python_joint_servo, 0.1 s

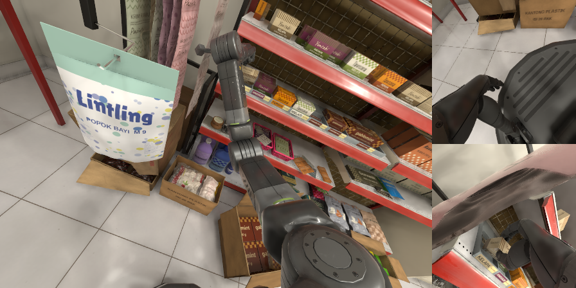R joints 80 41 -3 84 -31 -91 18, 616 -654 835, -10 -68 -73, 48 -68 56, 23, tips 16 29 123, 24 67 125, 8 67 125, -10 43 56, -22 41 51. L joints -26 14 -14 122 9 -47 2, 171 131 304, -35 -13 -93, -91 28 31, 96, tips 15 12 123, 21 -106 124, 4 -106 125, -13 -107 122, -28 -104 102. Torso joints 26. Base. Head -48 29. Camera 288 -69 1048, 30 -65 -70, -66 -67 34
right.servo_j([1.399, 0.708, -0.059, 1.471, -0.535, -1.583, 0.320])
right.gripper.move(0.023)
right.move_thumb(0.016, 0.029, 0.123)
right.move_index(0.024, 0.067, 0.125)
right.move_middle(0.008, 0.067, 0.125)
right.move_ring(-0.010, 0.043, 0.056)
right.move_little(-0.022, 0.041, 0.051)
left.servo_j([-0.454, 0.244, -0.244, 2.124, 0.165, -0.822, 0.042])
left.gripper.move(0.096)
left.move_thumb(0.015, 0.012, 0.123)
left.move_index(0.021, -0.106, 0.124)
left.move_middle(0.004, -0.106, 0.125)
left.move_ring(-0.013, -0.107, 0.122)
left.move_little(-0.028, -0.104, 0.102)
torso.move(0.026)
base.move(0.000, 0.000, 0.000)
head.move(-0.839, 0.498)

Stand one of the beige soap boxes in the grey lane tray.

right.servo_j([1.466, 0.693, -0.064, 1.375, -0.510, -1.580, 0.291])
right.gripper.move(0.008)
right.move_thumb(0.020, 0.066, 0.106)
right.move_index(0.021, 0.048, 0.119)
right.move_middle(0.006, 0.047, 0.116)
right.move_little(-0.021, 0.041, 0.051)
left.servo_j([-0.454, 0.245, -0.244, 2.123, 0.166, -0.822, 0.042])
